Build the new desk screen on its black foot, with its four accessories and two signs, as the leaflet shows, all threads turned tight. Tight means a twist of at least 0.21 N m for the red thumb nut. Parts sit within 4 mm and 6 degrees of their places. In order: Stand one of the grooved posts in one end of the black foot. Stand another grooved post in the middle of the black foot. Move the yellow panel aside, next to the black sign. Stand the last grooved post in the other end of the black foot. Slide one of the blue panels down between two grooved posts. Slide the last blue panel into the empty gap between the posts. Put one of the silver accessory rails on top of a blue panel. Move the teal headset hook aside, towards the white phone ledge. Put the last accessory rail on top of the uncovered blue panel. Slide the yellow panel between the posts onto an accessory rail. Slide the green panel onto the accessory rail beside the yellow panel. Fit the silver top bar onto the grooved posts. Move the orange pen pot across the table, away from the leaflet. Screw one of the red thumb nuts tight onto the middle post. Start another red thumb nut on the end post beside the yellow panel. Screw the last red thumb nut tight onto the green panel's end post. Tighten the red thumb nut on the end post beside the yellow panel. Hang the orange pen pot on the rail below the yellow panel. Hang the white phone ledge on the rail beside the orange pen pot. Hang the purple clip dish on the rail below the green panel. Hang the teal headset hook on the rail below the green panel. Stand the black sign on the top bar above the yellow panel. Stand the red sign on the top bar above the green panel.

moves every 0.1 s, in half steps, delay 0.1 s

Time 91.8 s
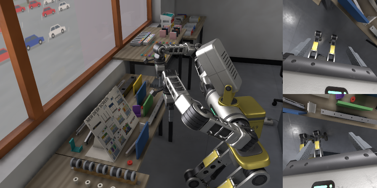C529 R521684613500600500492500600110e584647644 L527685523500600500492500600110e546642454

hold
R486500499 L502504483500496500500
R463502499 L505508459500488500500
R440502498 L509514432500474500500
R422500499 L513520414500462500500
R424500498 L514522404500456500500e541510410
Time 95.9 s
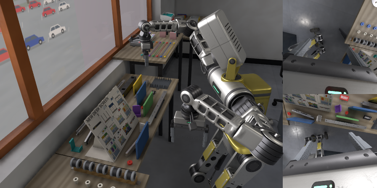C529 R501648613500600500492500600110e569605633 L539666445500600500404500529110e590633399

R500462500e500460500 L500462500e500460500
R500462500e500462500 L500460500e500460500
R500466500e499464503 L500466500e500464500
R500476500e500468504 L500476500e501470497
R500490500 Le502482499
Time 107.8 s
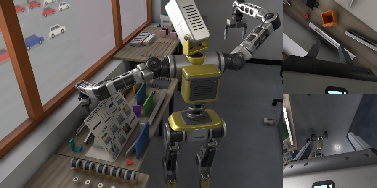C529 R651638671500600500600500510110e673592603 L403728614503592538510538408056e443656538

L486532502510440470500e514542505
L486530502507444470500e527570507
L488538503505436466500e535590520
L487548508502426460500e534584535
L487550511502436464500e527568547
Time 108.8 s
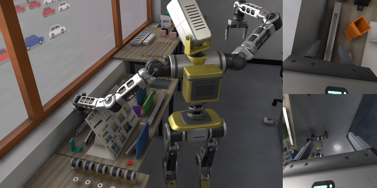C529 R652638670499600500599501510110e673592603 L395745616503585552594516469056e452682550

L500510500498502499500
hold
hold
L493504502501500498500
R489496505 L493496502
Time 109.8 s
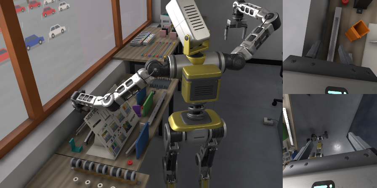C529 R651638671500600500600500510110e673593603 L394740618503586552592518466056e451680550

hold
L498494499500500500500
L498482499
L497468500
L500460500
L502454501
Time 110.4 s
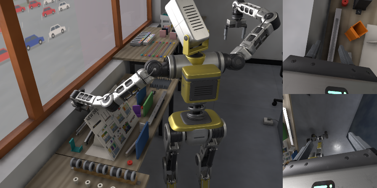C529 R650637671500600500600500510110e673592603 L393736617503586551592518466056e450679547

L500456500
L500458500
L500458500e496492495
L500456500
L500458503
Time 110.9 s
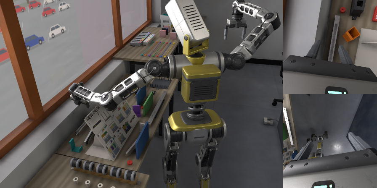C529 R651637671500600500600500510110e673592603 L393724617503586551592518466056e448675544

L499464502
L500472500
L501486498
hold
hold
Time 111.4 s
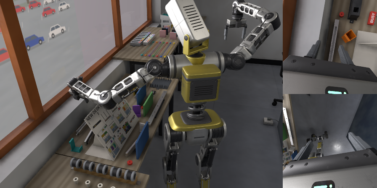C529 R651638671500600500600500510110e673592603 L393715617503586551592518466056e447672543

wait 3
Le490476490
Le483456483
L500500500e483454485
Le485456489
Le486456492
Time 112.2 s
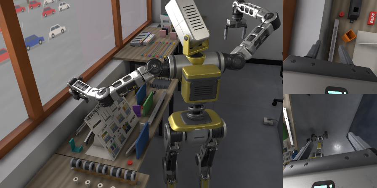C529 R651638671500600500600500510110e673593603 L393715618503586551592518466056e445665540

Le488458496
Le488460499
Le490462500
Le490462503
Le492462504
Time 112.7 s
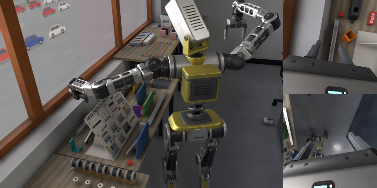C529 R651638671500600500600500510110e673593603 L393716617503586551592518466056e441653539

Le494466505
Le491470509
Le495470506
Le494476508
L502500501e492474511
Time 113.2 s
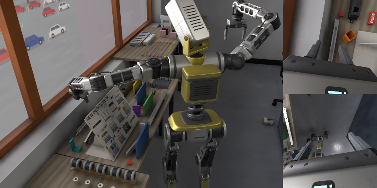C529 R651638671500600500600500510110e673592603 L393716617503586551592518466056e439644541

Le497478508
Re500496500 Le497480510
Le496480509
Re498498499 Le496482512
Le499482512
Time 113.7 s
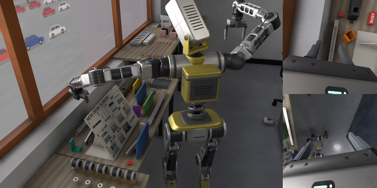C529 R651638671500600500600500510110e673592603 L393716618503586551592518466056e438638543

hold
hold
hold
hold
L509524494489496495500
L520550490479492492500
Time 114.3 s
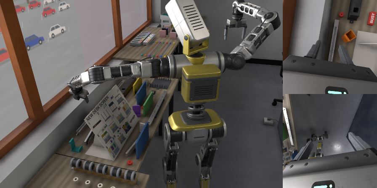C529 R651638671500600500600500510110e673592603 L393715618503586552592518466056e438636545

L524574491472492497500
L522588494469492505500
L510596503477496511500
L500594510489498512500
L493576512494500508500
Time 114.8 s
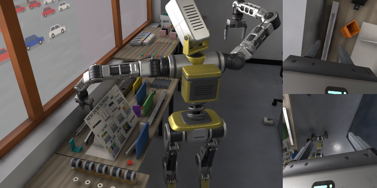C529 R651638671500600500600500510110e673592603 L398736616499595531594511469056e436639556

L493552510
L495526506
hold
hold
hold
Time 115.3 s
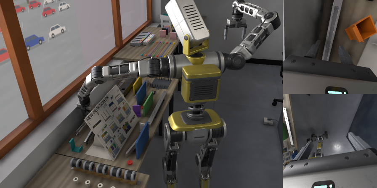C529 R651638671500600500600500510110e673592603 L397748619496596529594513468056e436645566

hold
L499516504
L497532510502500501500
L499542514
L498542513
L499534509
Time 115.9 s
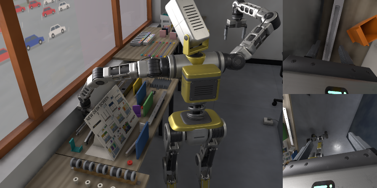C529 R651638671500600500600500510110e673592603 L397754621496596529594514468056e437650570

L500524507
L500512503
hold
hold
L500500500500500500460
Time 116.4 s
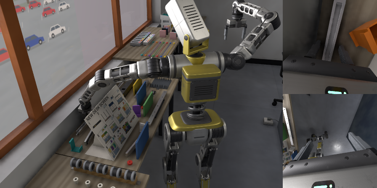C529 R651638671500600500600500510110e673592603 L397759622495596529594514468056e439655574

L499500502500500500460
L500500500500500500460
L500500500500500500490
L500498500500500500490
L500488500500500500490
